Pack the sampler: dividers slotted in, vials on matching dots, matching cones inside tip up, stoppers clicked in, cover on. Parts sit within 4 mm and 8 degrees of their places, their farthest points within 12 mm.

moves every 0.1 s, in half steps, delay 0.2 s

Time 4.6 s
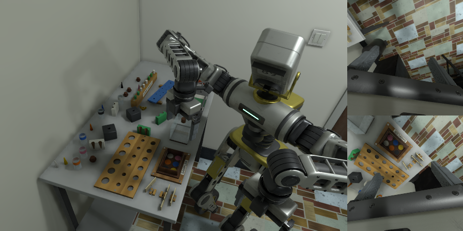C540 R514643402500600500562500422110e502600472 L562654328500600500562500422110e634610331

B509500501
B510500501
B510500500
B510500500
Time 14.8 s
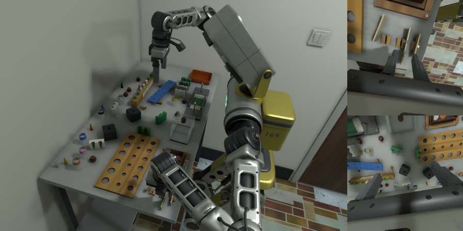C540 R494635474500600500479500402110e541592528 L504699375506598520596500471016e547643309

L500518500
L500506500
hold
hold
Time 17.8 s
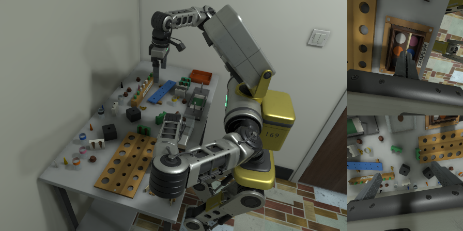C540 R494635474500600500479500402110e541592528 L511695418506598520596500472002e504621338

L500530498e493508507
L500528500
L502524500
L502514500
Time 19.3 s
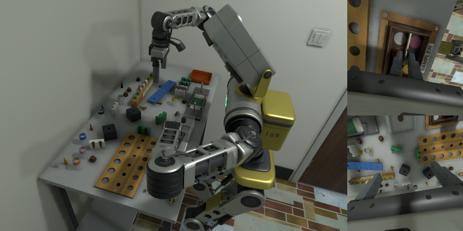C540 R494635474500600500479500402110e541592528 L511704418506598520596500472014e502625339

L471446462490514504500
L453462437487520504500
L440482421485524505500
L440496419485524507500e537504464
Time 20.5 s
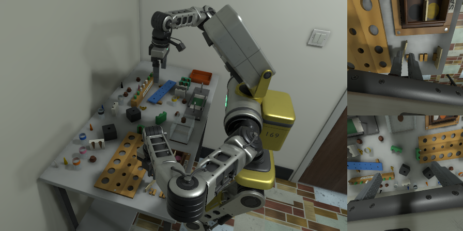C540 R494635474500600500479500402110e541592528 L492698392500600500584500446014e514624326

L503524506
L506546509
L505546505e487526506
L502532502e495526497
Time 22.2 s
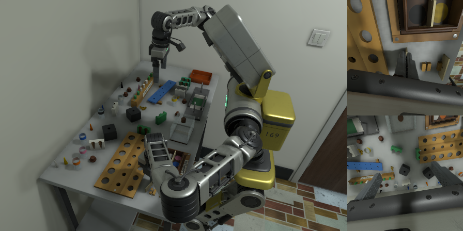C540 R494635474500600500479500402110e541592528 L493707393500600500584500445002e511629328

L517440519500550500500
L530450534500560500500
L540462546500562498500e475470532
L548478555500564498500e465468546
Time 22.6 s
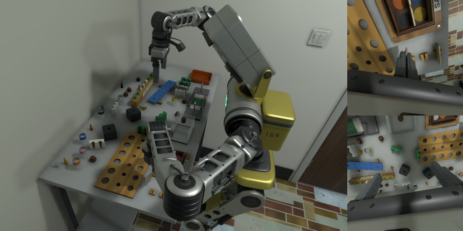C540 R494635474500600500479500402110e541592528 L496694397499600500564500423002e513625327

L550490559500564500500
L552498558500564500500
L550502557502562500500
L545510553502556498500
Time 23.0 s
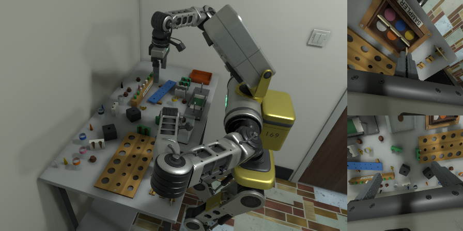C540 R494635474500600500479500402110e541592528 L506690408500600499520500402002e506619337

L540516544500550498500e468494562
L525522528500538500500
L512526514502526500500
L505518505502512500500
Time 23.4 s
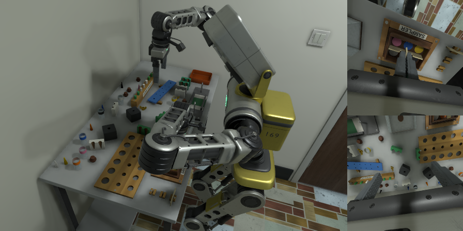C540 R494635474500600500479500402110e541592527 L515692419500600499480499402002e497617351

hold
L500500500500500500500
hold
hold
L498510498
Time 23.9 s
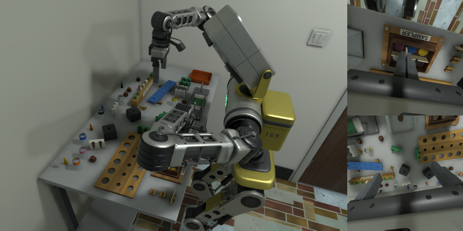C540 R494635474500600500479500402110e541592527 L516695420500600500471500404002e495619354

L498520498
L498528498
L500530500
L500528500
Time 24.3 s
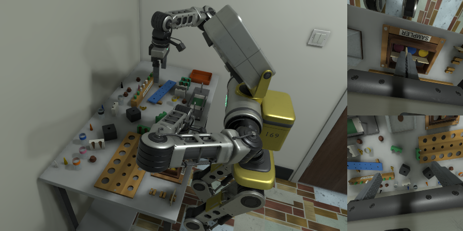C540 R494635474500600500479500402110e541592527 L516697420500600500472500404002e495620354

L500524500
L502516500
hold
hold
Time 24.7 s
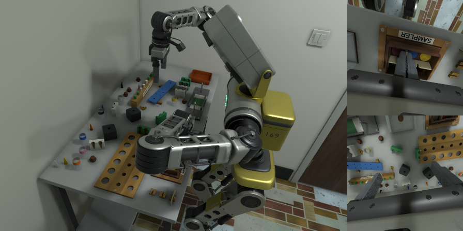C540 R494635474500600500479500402110e541592527 L516703420500600500472500404002e494624355

hold
L500502500500500500512
hold
hold
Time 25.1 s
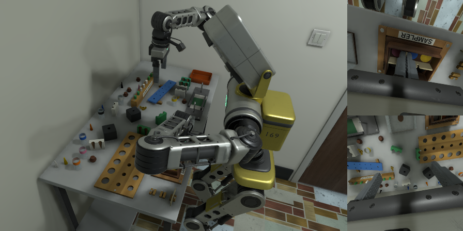C540 R494635474500600500479500402110e541592528 L516704420500600500472500404002e493624356

hold
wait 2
L500476498497492496500
L499452492497482492500
L496448476498468488500e527474453
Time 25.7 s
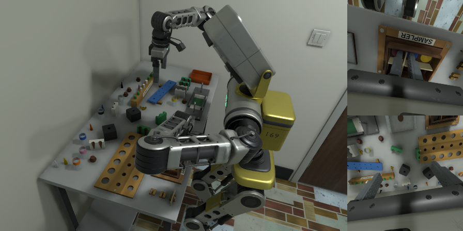C540 R494635474500600500479500402110e541592527 L516704420500600500472500404014e493624356

L495458456499454482500e539488431
L492470440500446478500e553506406
L491482433500444478500e564518398
L490492429502444477500
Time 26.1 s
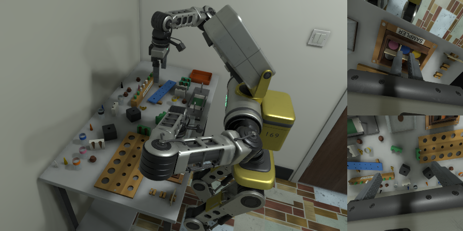C540 R494635474500600500479500402110e541592528 L515694415509600500494500400014e499620346

L490498427505444479500
L490500425509444478500
L490500427511444480500
L490500427511446482500
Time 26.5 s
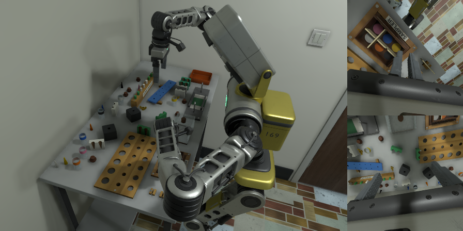C540 R494635474500600500479500402110e541592528 L513692399524597510537500407014e516627325

L492500426514446484500
L492502426516444485500
L490504429516446485500
L492510437514450488500e594540491
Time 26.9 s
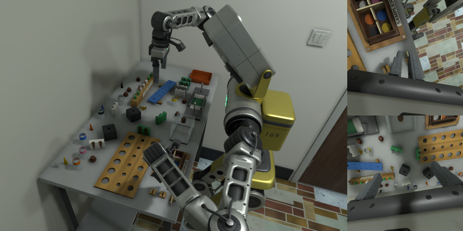C540 R494635474500600500479500402110e541592528 L511691383529591531571501430014e541638310

L491516447513458492500e575540500
L494520466512468496500e555528503
L497520482508476497500
L499514492
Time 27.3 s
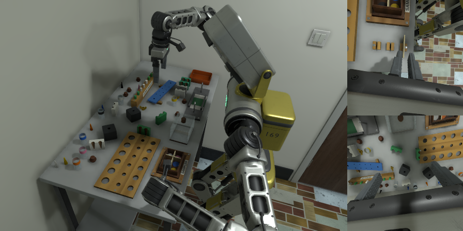C540 R494635474500600500479500402110e541592528 L509693369522583551592500461014e561648308

L500506498502496500500
hold
hold
L506506521
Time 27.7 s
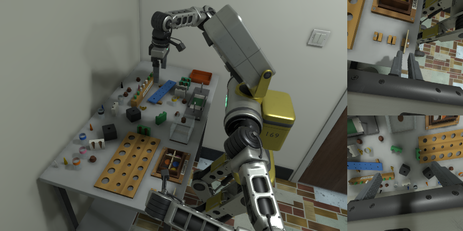C540 R494635474500600500479500402110e541592528 L509696367517581557596500472014e566649308

L511516541498502500500
L512530537
L508536523
L504534510
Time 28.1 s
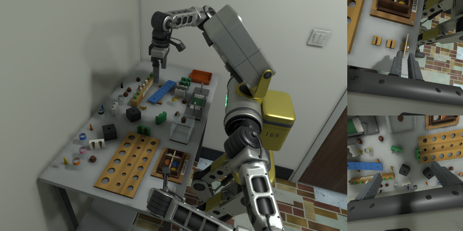C540 R494635474500600500479500402110e541592528 L510698371517581556596500472014e565649308

L500526502
L500514500
hold
hold
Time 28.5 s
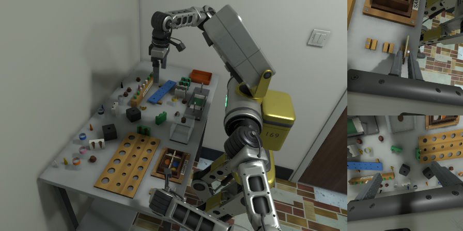C540 R494635474500600500479500402110e541592528 L511705374517581556596500471014e563647308

hold
L500500500500500500486
hold
hold
hold
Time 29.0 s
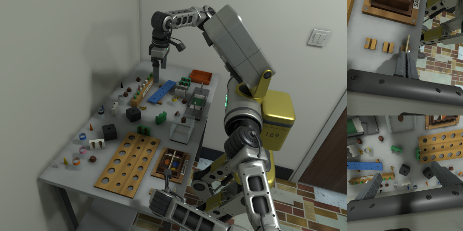C540 R494635474500600500479500402110e541592528 L511706374517581556596500471002e563647308

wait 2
L500478500500506500500
L498458502500514500500
L499450508500528500500
L499450516500542500500
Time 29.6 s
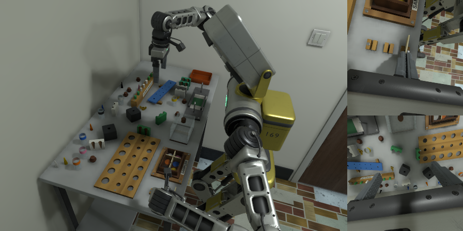C540 R494635474500600500479500402110e541592528 L511702374519581555595500468002e563647308

L495454531500554500500
L493460544500558500500
L493470554500558500500
L492480560502558500500
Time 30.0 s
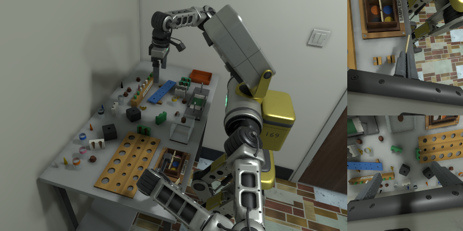C540 R494635474500600500479500402110e541592528 L510692379536581546579500439002e550642308

L492488562502558500500
L492494562500556500500e388458573
L492498562500556500500e396460584
L492500562500558500500e406470593
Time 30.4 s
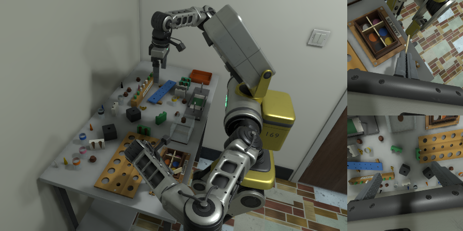C540 R494635474500600500479500402110e541592528 L509688392552581526545500411002e524632318

L492504562500558500500e417482597
L492506562502554500500e429488599
L495510554502548500500
L495518541500542500500
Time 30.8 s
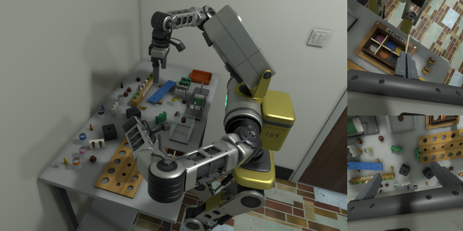C540 R494635474500600500479500402110e541592527 L507688406559581501503500400002e503626338

L496522525500532502500
L498524512500522502500
L501516504500512500500
hold
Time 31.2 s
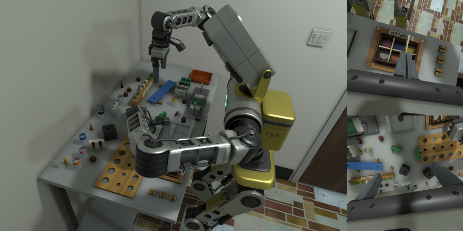C540 R494635474500600500479500402110e541592528 L506692414557581485475500403002e493626355

hold
hold
L500508498
L500518498500498500500
L500528498
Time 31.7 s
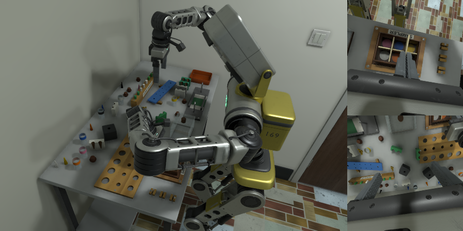C540 R494635474500600500479500402110e541592528 L506694414556581483471500404002e492627357

L500532500
L500528502
L500524500
L500516500
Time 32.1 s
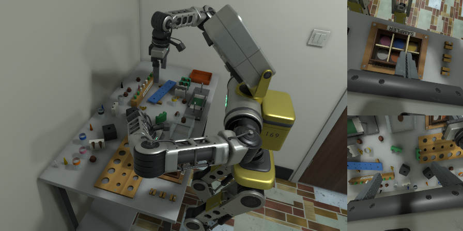C540 R494635474500600500479500402110e541592528 L506700414557581483472500404002e492630357

hold
hold
hold
L500500500500500502512
hold
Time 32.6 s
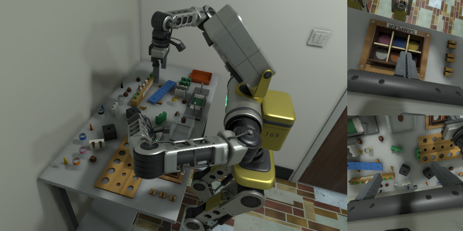C540 R494635474500600500479500402110e541592528 L506702414557581483472500404002e492632358

L500500500
hold
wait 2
L496474501500492500523e506480489
L490452500500482502500e512472476
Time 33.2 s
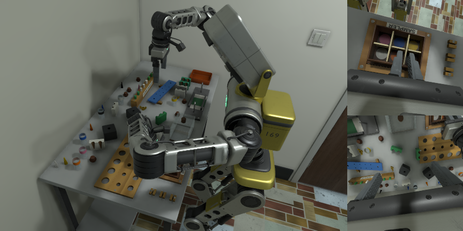C540 R494635474500600500479500402110e541592528 L506702414556581483472500404014e492632357

L465450500501466504500e517474467
L441460500501452504500e517482467
L423476499501444504500e515492469
L417488499501442506500
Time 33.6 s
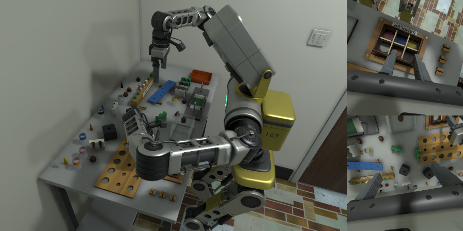C540 R494635474500600500479500402110e541592527 L501693414556582494491500400037e494627353

L415494500499442506500
L413496500497442507500
L413498498497442505500
L415498498497442505500e502498498
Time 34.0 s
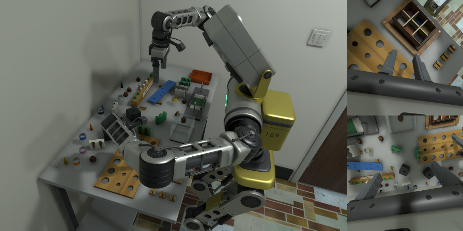C540 R494635474500600500479500402110e541592528 L483691413550585518534500406037e497627348

L415498500497442507500e498496502
L413498500497442507500e499494504
L413498500495442505500
L413496500495442505500
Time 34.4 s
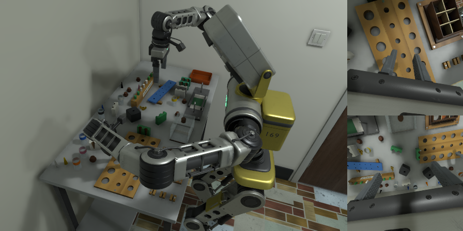C540 R494635474500600500479500402110e541592528 L464690413535587535571500430037e497627347

L415498500494442503500
L415498498494442503500
L413498498494442503500
L415498500494442503500
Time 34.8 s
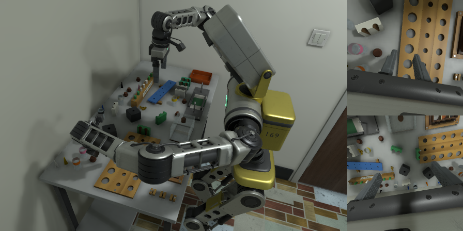C540 R494635474500600500479500402110e541592528 L445689413516589543594499467037e496626350

L421498499494446501500
L429498500496454501500
L445498501496464501500
L464500500496474501500
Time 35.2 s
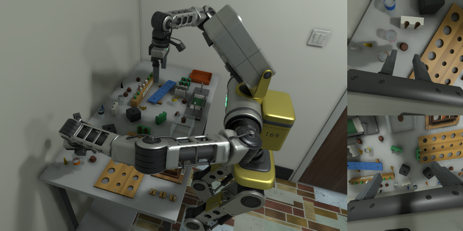C540 R494635474500600500479500402110e541592528 L427689413497591542600500508037e493626357

L482498499498486500500
L494500499
hold
hold
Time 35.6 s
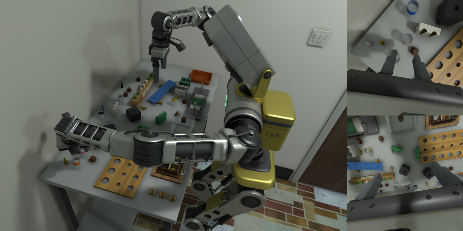C540 R494635474500600500479500402110e541592528 L420688413490592539597500524037e491627363

L495508529
L489516555
L491532556
L492542538
L495542519
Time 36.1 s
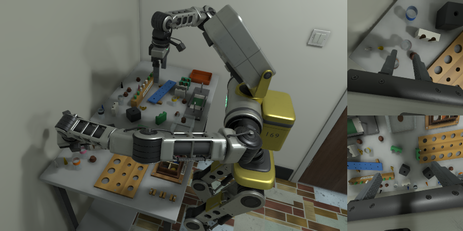C540 R494635474500600500479500402110e541592528 L419690418491592539597500524037e489629368

L497532507
L500518500
hold
L500500500
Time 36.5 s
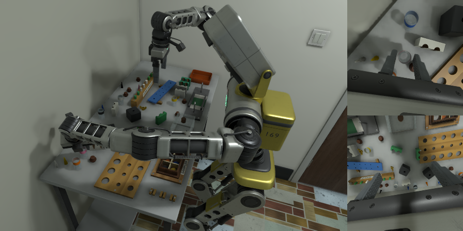C540 R494635474500600500479500402110e541592528 L417699424491592539597500524037e488635374

hold
L500500500500502500488
hold
hold
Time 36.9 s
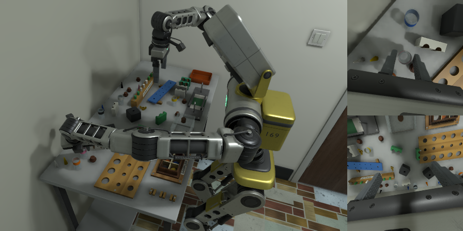C540 R494635474500600500479500402110e541592528 L417699424490592539597500524035e488635374

hold
L500500500500500500497
L500500500500500500497
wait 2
L504472501500504500500e504476497
L512446500500508500500
L536430500500514500500
L565434499500520500500
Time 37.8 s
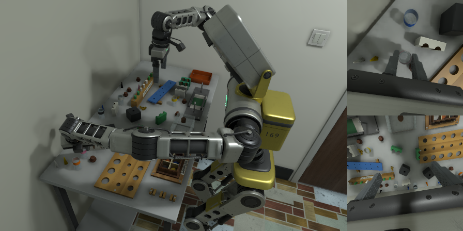C540 R493635474500600500479500402110e541592528 L418697424491592539598500522027e488633374

L591448499500522500500
L611468500500524500500
L624486502502526500500
L628494503502526498500e536470437
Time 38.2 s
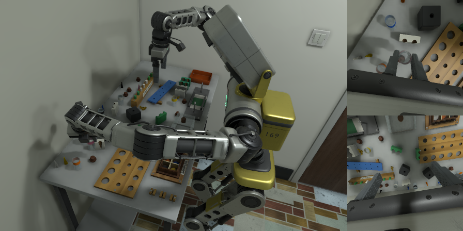C540 R494635474500600500479500402110e541592527 L431684424496592540600501509027e492621362

L630498503500526498500e536472447
L630500501500528498500e533484452
L630502501500528498500e531490456
L628502501500526500500e528492463
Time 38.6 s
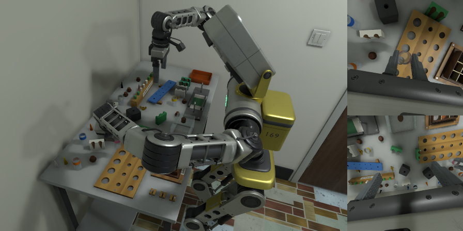C540 R494635474500600500479500402110e541592528 L458682424503591540599501490027e500614348

L630500501500526500500e527490469
L628500501500526498500e522490476
L624502502500526498500e516492485
L616502501500524498500e511492492
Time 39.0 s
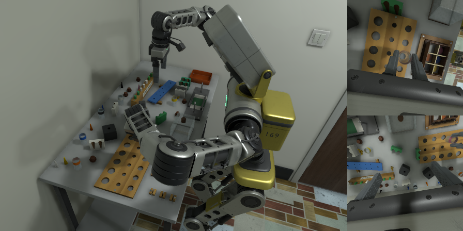C540 R494635474500600500479500402110e541592528 L486682425511591539595501470027e507612339

L600508502500522498500e504494499
L577516501500518498500e497498505
L549522500500512498500e493500509
L524526500500508500500
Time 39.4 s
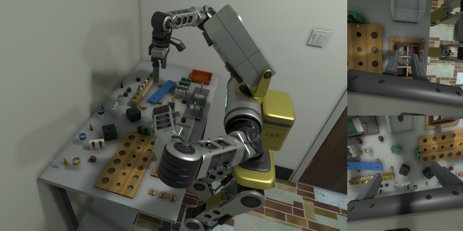C540 R494635474500600500479500402110e541592528 L511683425518592536589501454027e509610337

L508518501
hold
hold
L500500500
